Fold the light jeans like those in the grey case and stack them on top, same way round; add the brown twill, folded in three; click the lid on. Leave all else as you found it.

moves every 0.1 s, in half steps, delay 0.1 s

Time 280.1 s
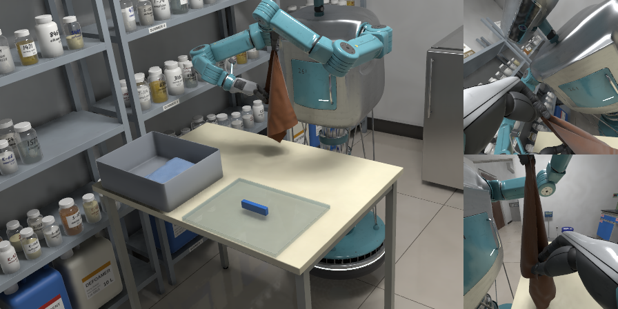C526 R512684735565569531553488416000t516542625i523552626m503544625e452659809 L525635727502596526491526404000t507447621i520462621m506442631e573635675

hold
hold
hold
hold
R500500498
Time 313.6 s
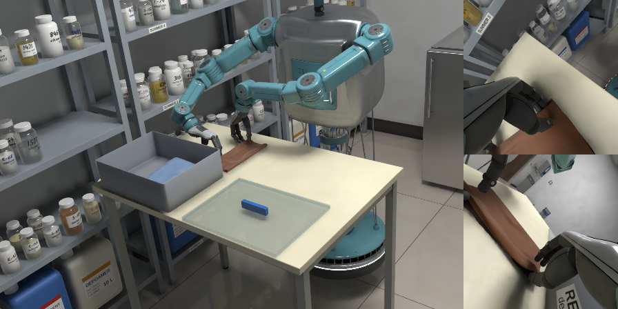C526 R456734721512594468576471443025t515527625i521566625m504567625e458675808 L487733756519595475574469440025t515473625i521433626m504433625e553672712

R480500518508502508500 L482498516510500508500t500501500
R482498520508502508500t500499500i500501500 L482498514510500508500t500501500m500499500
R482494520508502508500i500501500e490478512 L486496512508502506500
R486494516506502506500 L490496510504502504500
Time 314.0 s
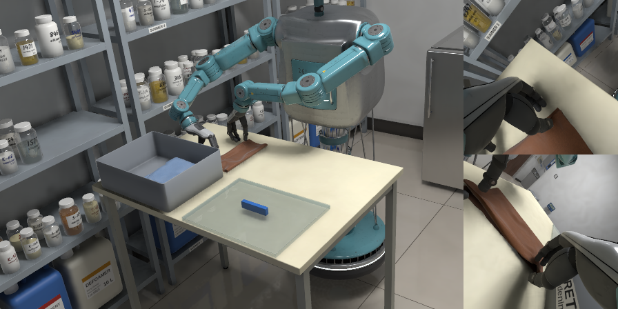C526 R452733725507596473577478440026t515526625i521567625m504568625e457673810 L484733759515597480575476439026t515474625i521432626m504432626e553673713

R494496508504500502500 L494498506502500502500
R498500502502500500500
hold
hold
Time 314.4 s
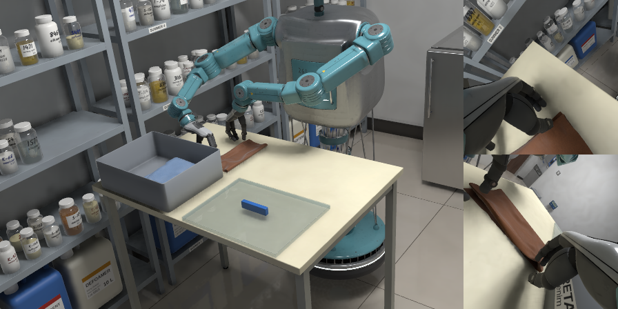C526 R451733726505597475577480439027t515526625i521568625m504568625e456670811 L483733760513597482575478438027t515474625i521432626m504432626e553673714

R502496500500502500500 L502494498m500501500
R500492502502502500500 L504488498502500502500
R500484504504506500500 L504480496504500502500
R500476504504508500500t500499500i500501500m500501500 L506470492506500504500m500499500
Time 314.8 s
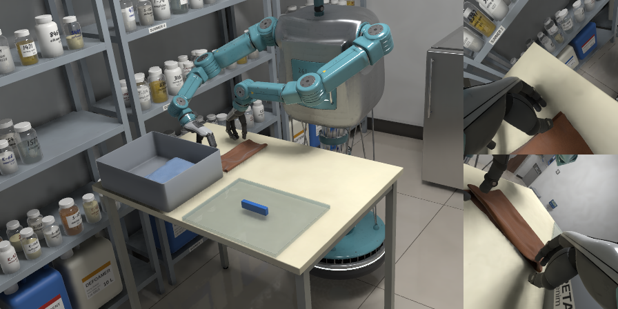C526 R451731727505597476576481438027t515526625i521568625m504568625e456670812 L483731760512598483575479438026t515474625i521432626m504433626e553672713

R500464506504510500500 L512458488506500504500m500499500
R500458508506514500500 L516450484506500506500t500501500i500499500
R502456510508518500500t501499500 L522446478508500506500e516482446
R506460510510522498500m500501500 L528446472508500504500e518468436
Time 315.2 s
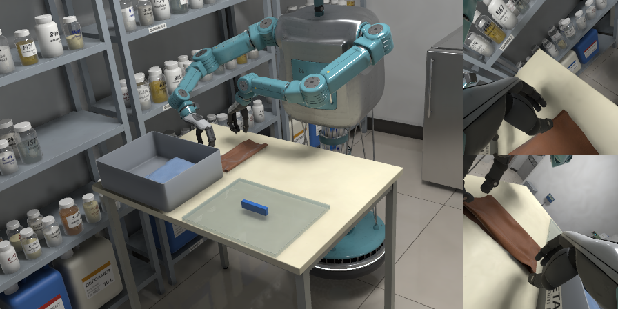C526 R451724728502598479570484431028t515525625i521569625m504569625e454666816 L486722758509599487576485437027t515474625i521432626m504432626e556671706

R508468508508522498500 L532448468508498502500e522468438
R512478508506522500500t500499500 L536452464506498502500e528476442
R514482510506524500500 L538456462506498502500e532470440
R516484510506524498500i500501500 L542460460506498502500t501501500i500499500m500499500e534466440
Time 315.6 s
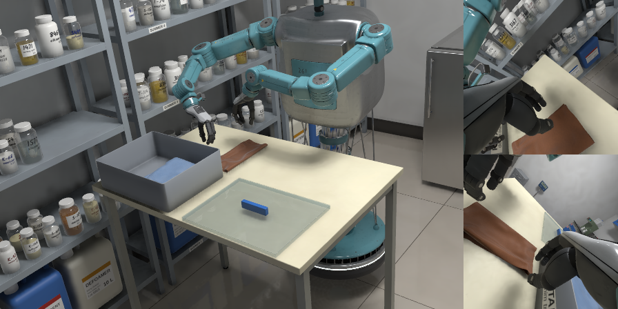C526 R453718730500599485558488419030t515524625i521569625m504570625e453661822 L493711751506600492577491437028t515475625i521432626m504432626e561665693

R516484506504522498500 L542464458504496502500e540474444
R518486506504522498500 L542466456504496500500
R520488508504524498500 L542468456504496500500
R520490506504524500500 L544468454504496502500
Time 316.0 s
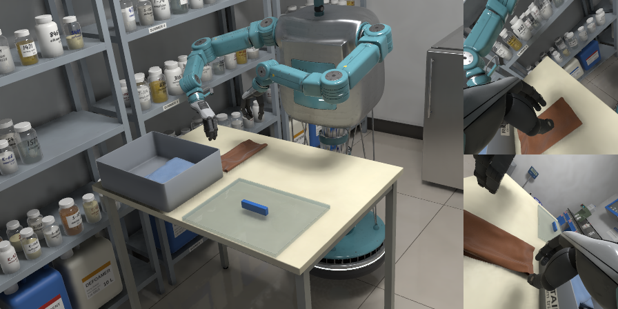C526 R457714732498599489541490409031t515524625i521570625m504570625e453656828 L503703741504600496579494439030t515476625i521431626m504431626e572660679

R520492506504524500500 L544470454504496502500
R522492506504524498500 L544470454502496502500
R522494506504524498500 L542472454502496502500
R522496506504524498500 L542472454502494502500
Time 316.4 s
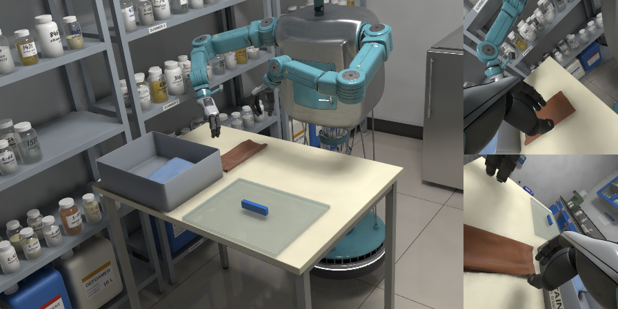C526 R461713734497600492524493403031t515524625i521570625m504570625e454654831 L512696732502600498581498442030t515476625i521431626m504431626e584658670

R522496506502524498500 L542472452502494502500
R522498506502524498500t500499500m500501500 L542472452502494502500
R522500508504524498500 L542472452502494502500
R522502506504524498500 L542474450502494502500
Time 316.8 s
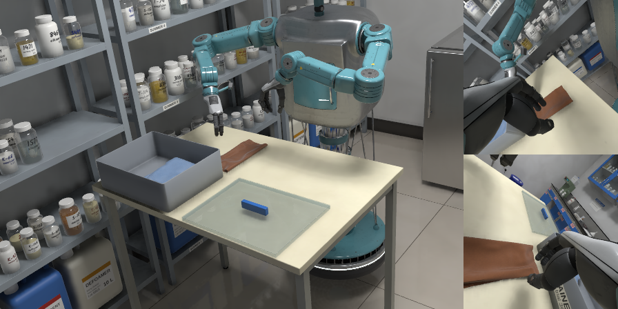C526 R466712735497600495507495400031t515524625i521570625m504570625e454655832 L521690722499600500584500445030t515476625i521431626m504431626e597656664

R522502504502522498500 L542474450502494502500
R524502504502522496500i500501500 L540474450502494502500e570482483
R522504506504524496500 L540476448502492502500e570482487
R522504504502524498500t500499500 L540476448502492502500e570486491
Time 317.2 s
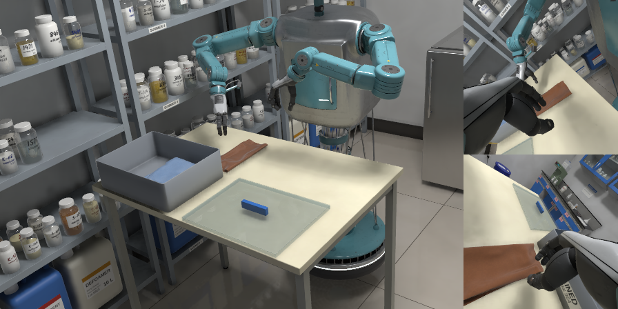C526 R470713737498600497490497401032t515523625i521571625m504571625e454656832 L530685711497600501586503450030t515476625i521431626m504431626e612652661

R522506502502524498500 L540478448502492502500e570488495
R524506504502524498500 L540478448502492504500
R526508506502524498500 L540480446502492502500
R526510506502524498500i500501500m500501500e498512482 L540482446502490502500
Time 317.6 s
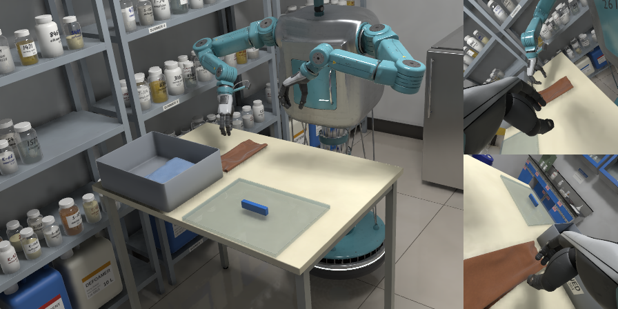C526 R475714738499600498473498404033t515523624i521571625m504571625e454659830 L539680700495600503589506455030t515476625i521431626m504431626e627650661

R526512506502524498500 L540482446500490502500
R526510508502522500500 L538484446500490502500
R530512512502522498500 L536486448502492502500
R528514512500524500500t500499500 L534488454502492502500
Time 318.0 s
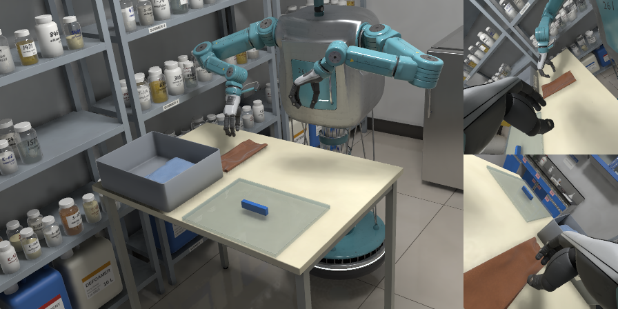C526 R481716740500600500457500410034t515523624i521572625m504571626e454663826 L547677689492600503592508461030t515476625i521431626m504431626e640648663

R532522516500524500500 L528490460500492500500
R534528518500522500500 L522492468500494500500
R532530520500520500500 L514496480
R530528520500518500500 L508498488500498500500
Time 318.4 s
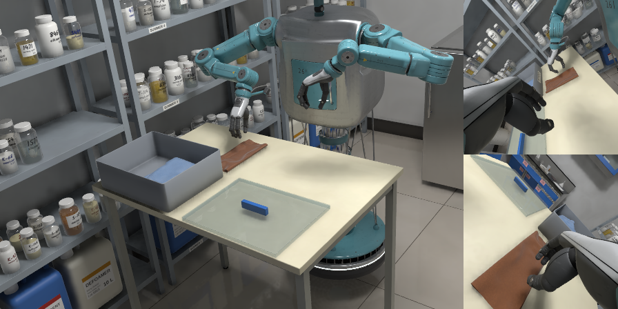C526 R487721743500600499444499417035t515522624i521572625m504571626e456668823 L552675683492600503593509465030t515476625i521431626m504431626e646647665

R524524516502514500500
R518520512502510500500
R512516508500506500500
R508510506500504500500
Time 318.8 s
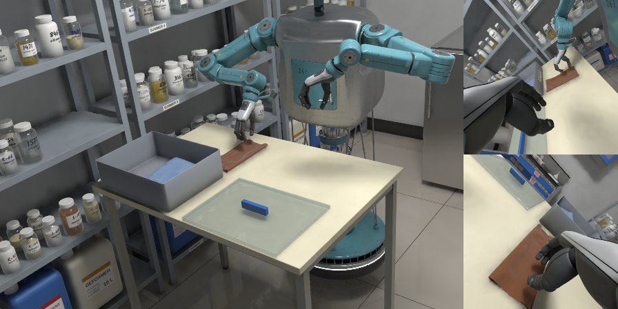C526 R492726746500600500436500423035t515522624i521572625m504571626e458675821 L553675681492600503594509466030t515476625i521431626m504431626e647647666

hold
hold
hold
R502500500
R504502502498500502500
